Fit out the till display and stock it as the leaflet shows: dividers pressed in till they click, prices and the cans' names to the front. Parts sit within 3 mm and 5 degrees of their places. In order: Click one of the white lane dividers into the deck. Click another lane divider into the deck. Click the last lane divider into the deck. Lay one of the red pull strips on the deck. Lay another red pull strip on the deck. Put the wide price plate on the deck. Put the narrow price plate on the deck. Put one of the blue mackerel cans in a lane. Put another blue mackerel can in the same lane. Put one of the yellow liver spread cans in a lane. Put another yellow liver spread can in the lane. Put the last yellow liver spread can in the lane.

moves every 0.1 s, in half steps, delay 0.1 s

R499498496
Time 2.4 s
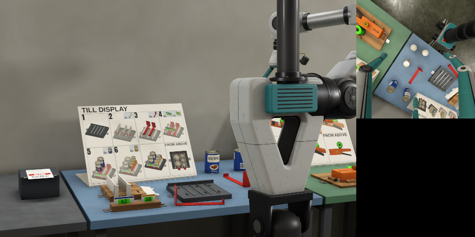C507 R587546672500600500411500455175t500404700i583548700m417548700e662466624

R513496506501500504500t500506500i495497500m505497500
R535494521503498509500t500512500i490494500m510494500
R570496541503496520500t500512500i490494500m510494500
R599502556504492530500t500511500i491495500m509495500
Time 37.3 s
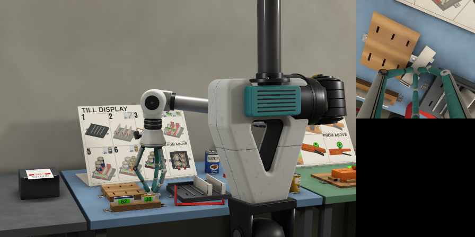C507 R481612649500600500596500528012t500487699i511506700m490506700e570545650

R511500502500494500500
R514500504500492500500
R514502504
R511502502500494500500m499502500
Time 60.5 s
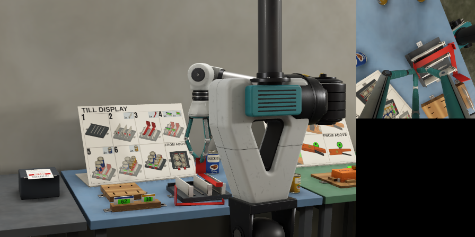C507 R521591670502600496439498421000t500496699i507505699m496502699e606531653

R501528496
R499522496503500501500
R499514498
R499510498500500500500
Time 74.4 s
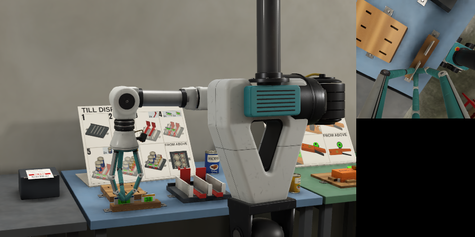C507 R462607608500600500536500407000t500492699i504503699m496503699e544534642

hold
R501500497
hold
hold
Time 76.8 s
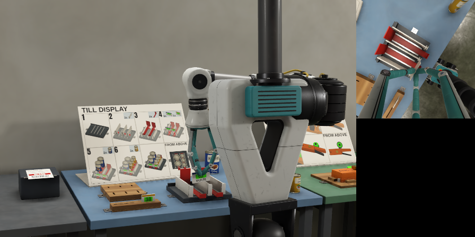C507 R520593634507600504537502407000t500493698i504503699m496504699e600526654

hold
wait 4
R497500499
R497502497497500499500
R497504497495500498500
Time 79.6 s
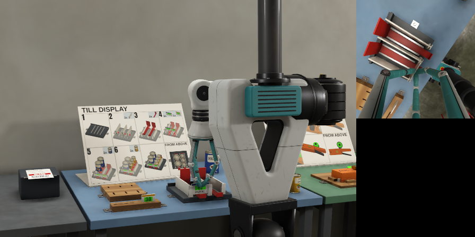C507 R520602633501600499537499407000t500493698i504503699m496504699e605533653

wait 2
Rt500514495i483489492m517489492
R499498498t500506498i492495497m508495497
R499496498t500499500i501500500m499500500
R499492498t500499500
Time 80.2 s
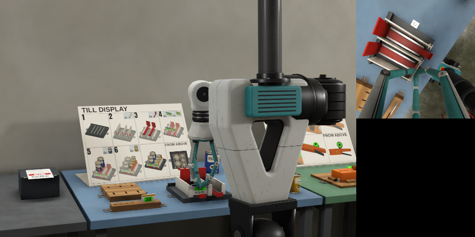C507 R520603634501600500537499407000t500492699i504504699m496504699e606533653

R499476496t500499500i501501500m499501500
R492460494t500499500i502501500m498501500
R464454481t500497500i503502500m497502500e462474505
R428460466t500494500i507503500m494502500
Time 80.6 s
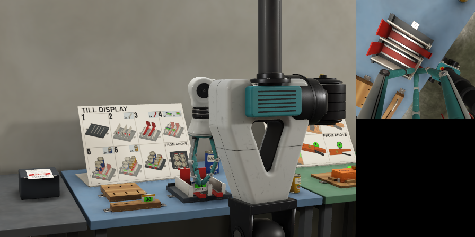C507 R520599633501600500537499407005t500490699i507505699m494505699e605532653

R398474453
R383490446t500498500i504501500m496501500
R379498441501500502500
R379504441
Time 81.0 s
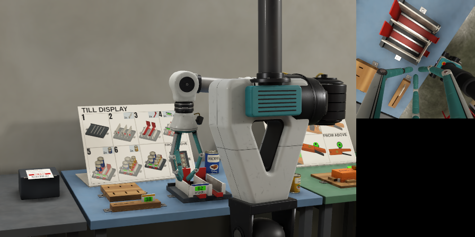C507 R504595626501600499537499407017t500485699i513508699m488507699e589529655

R382512444t500500501
R391520450
R416536460
R446550473
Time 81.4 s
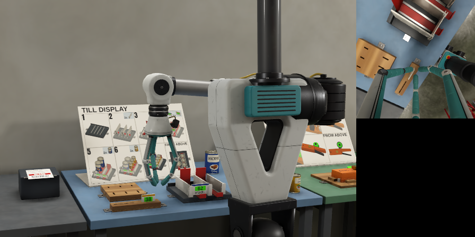C507 R485598618501600500537499407017t500485700i513508699m488507699e568530652

R473552484
R491544493
R497526497
hold
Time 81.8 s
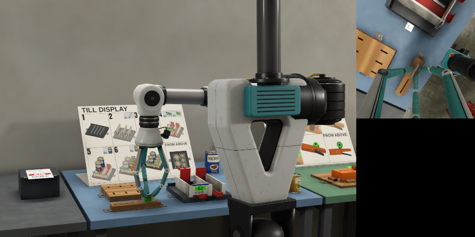C507 R480606615500600500537499407017t500485700i513508699m488507699e562534650

R499504498
hold
hold
hold
R499498496502500499500t500506500i496497500m504497500
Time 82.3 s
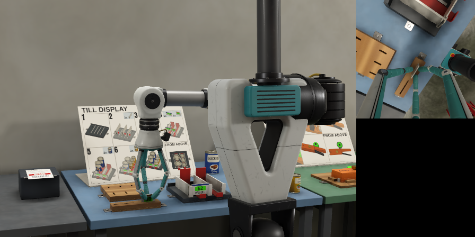C507 R480607615500600500537500407017t500485700i513508699m488507699e562535650

hold
Rt500506500m504497500
Rt500506500i496498500m504498500
Rt500501500i496498500m505498500
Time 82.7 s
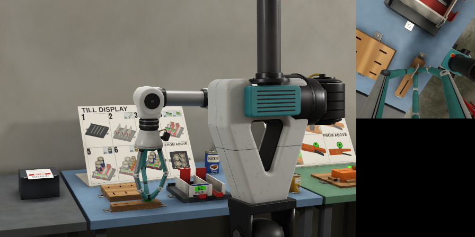C507 R480607615500600500537500407007t500491700i509505699m491505700e562535649

Ri495497500m501500500
Rt500500499i495496500
Rt500504499i499498499m502498499
Rt500510497i492495496m510493496
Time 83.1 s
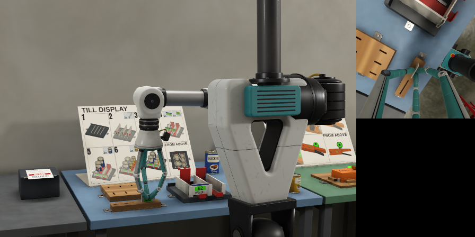C507 R480607615500600500537500407004t500490700i505504700m493505700e562535649

Rt500516494i485491492m517489492
Rt500519492i479487489m521487490
Rm519487490
R499486496t500517493i481486490
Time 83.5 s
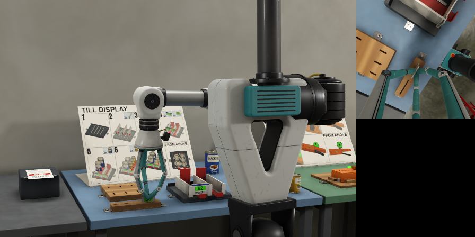C507 R480607615500600500537500407000t500494699i504504699m496504699e562535649

R501468496
R514446504
R541434515502500499500
R571436528503502497500
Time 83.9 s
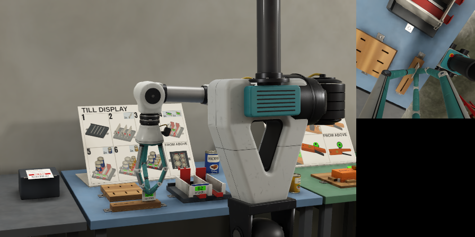C507 R481602616500600500536500407000t500494699i504504699m496504699e562533650

R598450537504502494500
R612464545504502492500
R619472549504500492500e612478515
R622476550504500492500e616480510
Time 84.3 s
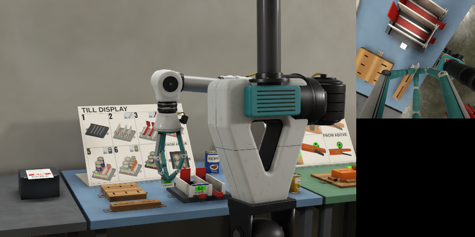C507 R497594623502600503536502407000t500494699i504504699m496504699e575528653

R623478547504500492500e620480504
R620480546504502492500
R616482546504502492500
R607486543504502492500
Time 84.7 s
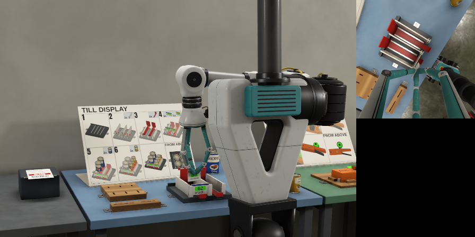C507 R517591631506600505535502407000t500494699i504504699m496504699e595525655

R592494537i482486490
R569506526502500495500
R541518515
R518522504
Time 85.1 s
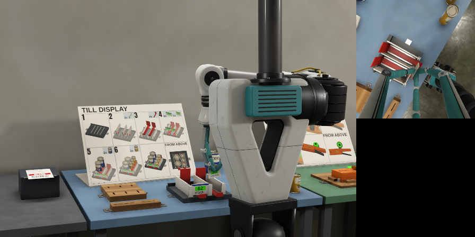C507 R532590638508599506535503406000t500493699i504504699m496504699e611524653

hold
hold
hold
hold
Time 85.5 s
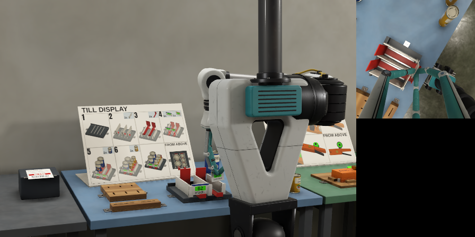C507 R533593638509599506535503406000t500493699i504504699m496504699e613525652

Ri483485490
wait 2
R497500499
R496502501497500499500
R496506501
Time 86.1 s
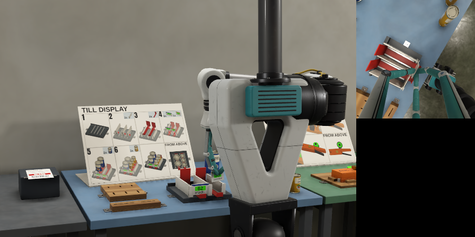C507 R533593638509599506535503406000t500493699i504504699m496504699e613525652

R496506501
R497506499
R497506497
hold
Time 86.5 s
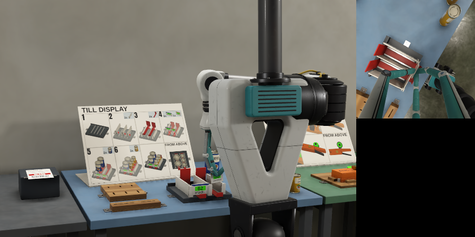C507 R533594639510599505535501406000t500493699i504504699m496504699e612526652

R497504497501498502500
R499504496498498505500
R501506497497500510500
R506508500496500512500
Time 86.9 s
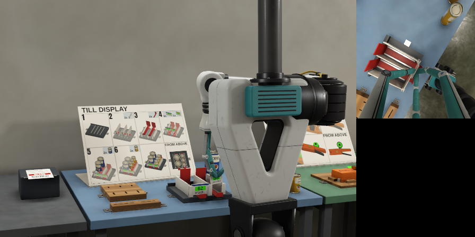C507 R532595639509599505536502407000t500493699i504504699m496504699e613527652

R506510500495500515500
R507510502496500512500
R504512499
R501512497
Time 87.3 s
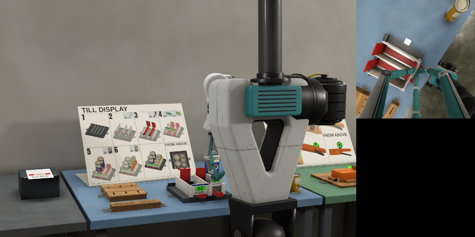C507 R533597639502600502536501407000t500493699i504504699m496504699e619529651

R499514496499500503500
R499514498
R499514498t501517494i483484491m517486491
R499512498
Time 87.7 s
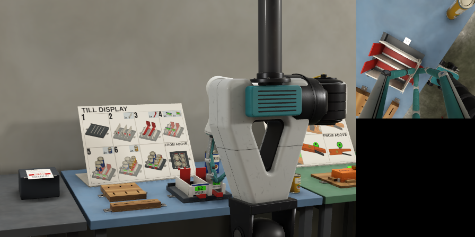C507 R533600639500600501535501407000t500493699i504504699m496504699e621531650

R499512498
R499510498
R499508498
R499506498
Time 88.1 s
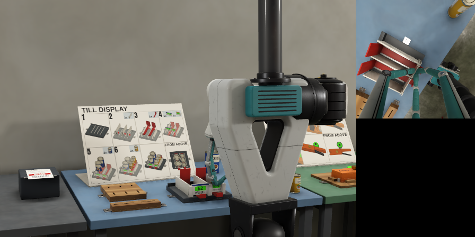C507 R533602639500600501535501407000t500493700i504503699m496503699e621532650

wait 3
Rt501511496i489490494m511491495
R499496498t500503499i497498499m503498499
Rt500499500i501500500m499500500
R499490498t500499500i501500500m499501500
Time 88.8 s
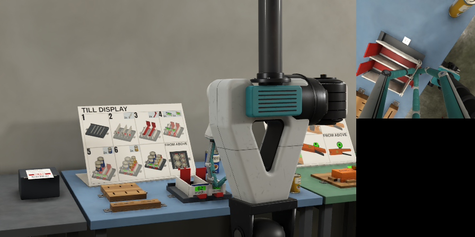C507 R533603639500600501535501407001t500492700i505504699m495504699e621532650

R499472496t500498500i502500500m498500500
R497448499t500498500i502500500m498500500
R498418507500504500500t500493500i507503500m493503500e500460500
R498398524499512498500t500489500i511506500m489505500
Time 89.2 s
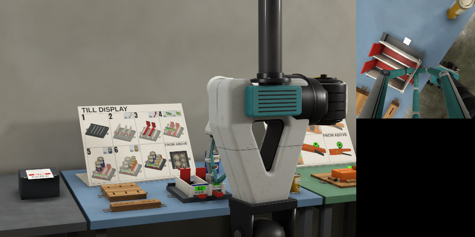C507 R533598639499600501535501406006t500489700i507505700m493505699e621531650

R500402559500524500500t500485500i514508500m485508500
R502420595500538500500t500484499i515508500m484508500
R502440620500548500500t500483499i516509500m484509500
R503450633500556500500t500483500i516509500m484509500
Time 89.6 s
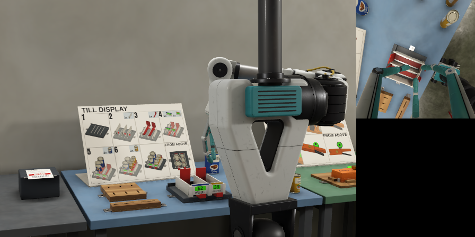C507 R533583650500600501521501402043t500471699i524514700m476514699e621524650

R501454635500562500500t500487500i513507500m488507500
R504454637502566499500
R504454637502570499500
R504456637502572499500
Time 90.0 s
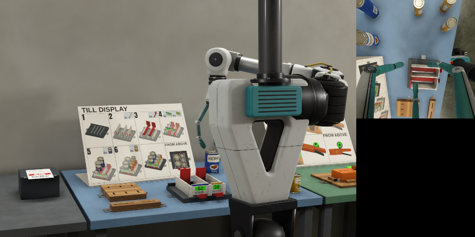C507 R534576672500600500487500401076t500455699i538522700m462522699e619521650

R502456637502572499500
R501456635502572499500
R501456635503570501500
R503456635504568501500
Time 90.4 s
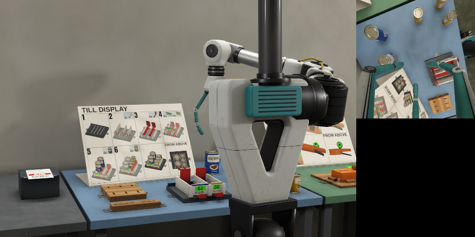C507 R534569695500600499448499415076t500455699i539522700m462522699e611517652

R503456635504564501500
R502462631504558499500
R502496614502550499500
R502538590504542499500
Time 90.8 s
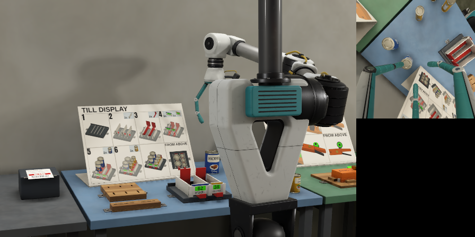C507 R534563718500600499421499438076t500455699i539522700m462522699e595512653

R503582556504528499500
R502610529
R501614510
R500604500
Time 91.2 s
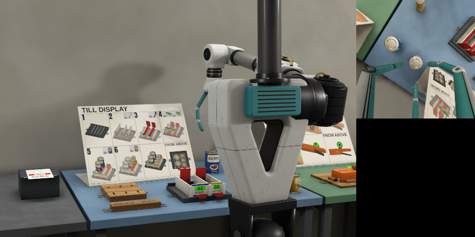C507 R535576728500600499413500451076t500455699i539522700m462522699e584515654

R499580496
R499560496
R499534496
hold
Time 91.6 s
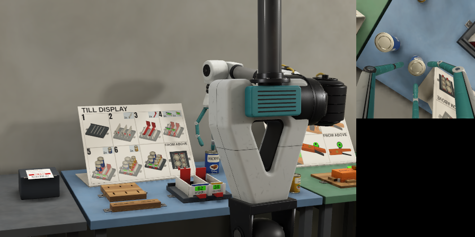C507 R535589728500600500413500451076t500455699i539522700m462522699e586522654

hold
hold
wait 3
R500496494
hold
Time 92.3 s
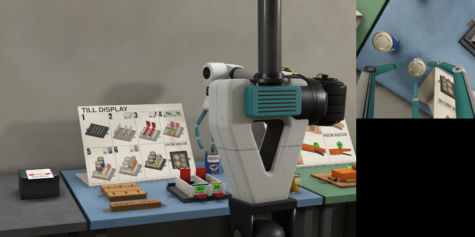C507 R535591728500600500413500451076t500455699i539522700m462522699e587524654

hold
hold
R499510492t500502500i498499500m502499500
R500522489500502500500t500505500i496498500m504498500
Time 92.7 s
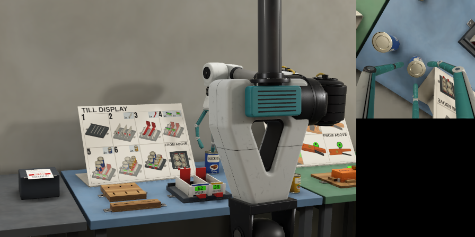C507 R535591728500600500413500451076t500455699i539522700m462522699e587524654

R501530491
R502528493t500505500i496498500m504497500
R500520494t500505500i496497500m504497500
R501510496t500505500i496497500m504497500
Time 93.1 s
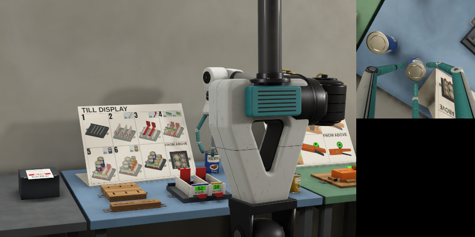C507 R535596727500600500412500452066t500461699i535520700m466520699e588526655

Rt500505500i496497500m504498500
Rt500505500i495498500m505498500
Rt500505500i495498500m505498500
Rt500499500i499500500m504498500
Rt500507499i491494498m509495498
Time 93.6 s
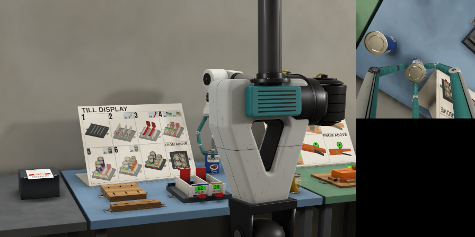C507 R535597727500600500412500452055t500466700i530517700m471517700e589527655

Rt500515496i481489494m519489494
Rt500523494i472484491m527485491
hold
Rm526485492
Rt500520495m526484492
R498484494
R498462494
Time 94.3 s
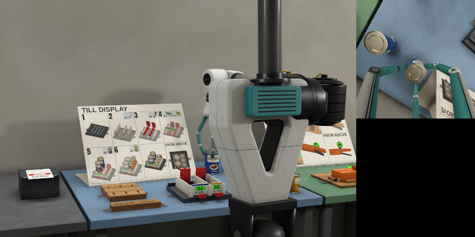C507 R535597727500600500412500452052t500468699i529516699m472516699e589527655

R499428496
R499394496
R497370492
R498356488
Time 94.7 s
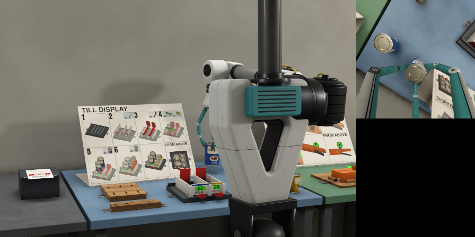C507 R535586727500600500412500452052t500468699i529517699m472516699e588523654

R489372464
R476410428500498500500
R466452391e559488500
R460484370499498498500
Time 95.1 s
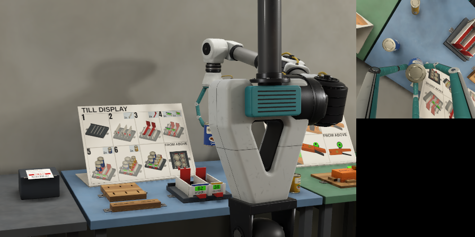C507 R532567721500600501412500452052t500468699i529517699m472516699e589513654

R458500358
R455508355498496501500
R453510355
R453512357498496501500
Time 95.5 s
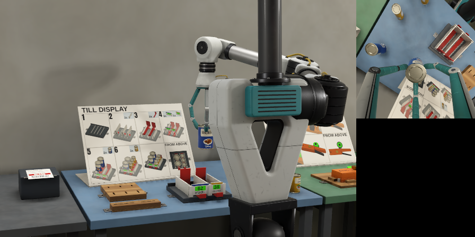C507 R526567699500600501413501450052t500468699i529517699m472516699e600514653

R453512355
R453512355
R453510357497498499500
R455512361
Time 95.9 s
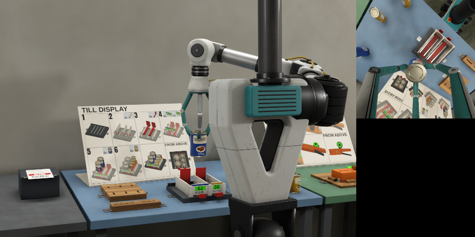C507 R518570676500600501414501449052t500468699i529517699m472516699e602516653

R461522378498498501500
R471538406498498501500
R482548438
R490548467
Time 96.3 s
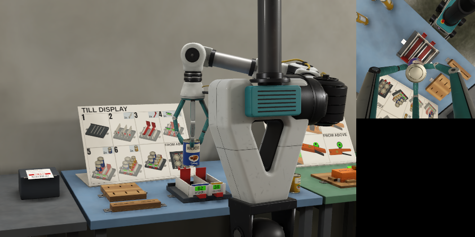C507 R513575658500600501414501448052t500468699i529517699m472516699e599518654

R495538485
R498520494
hold
Ri474483491m525483491
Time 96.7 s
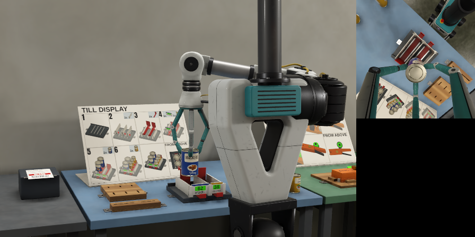C507 R512581655500600500414500448052t500468699i529517699m472516699e599522654

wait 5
R497498499
R497498503
R496500506
R498502505
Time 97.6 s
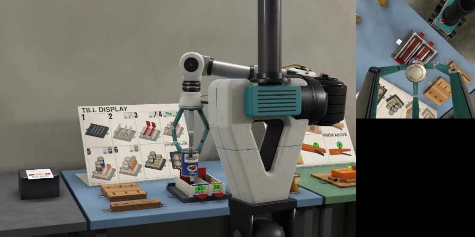C507 R512581655500600500414500448052t500468699i529516699m472516699e599522654

R499504503
R498508501
R499510498
R499510496e500504500
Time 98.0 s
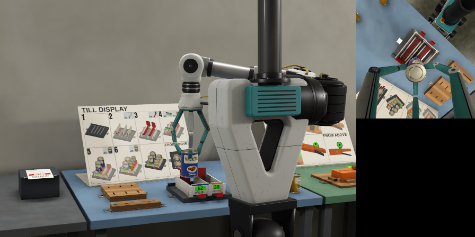C507 R511582657500600500414500448052t500468699i529516699m472516699e599523654

R499510496e502502499
R499510496e502502499
R499512496e506506500
R499512498
